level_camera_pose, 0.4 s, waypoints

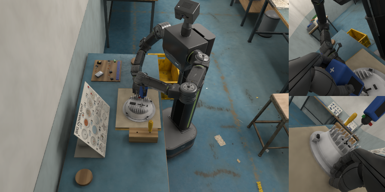R 23 1396 1289, 1 97 -26, 6 -26 -96, 6, tips 13 30 104, 20 49 105, 5 49 105, -9 34 56, -18 33 50. L 45 1173 1149, 3 100 -1, 4 -2 -100, 34, tips 26 -15 104, 18 -65 105, 5 -59 104, -9 -36 47, -18 -35 43. Base. Camera 1410, 4 74 68, 100 -5 0
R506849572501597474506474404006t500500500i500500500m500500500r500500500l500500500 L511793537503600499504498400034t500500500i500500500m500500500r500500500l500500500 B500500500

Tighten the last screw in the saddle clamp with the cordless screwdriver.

R506850572501597474506474404011t499496501i500501500r500500499 L511794537504600498502498400019t481466488i501518496m501505499
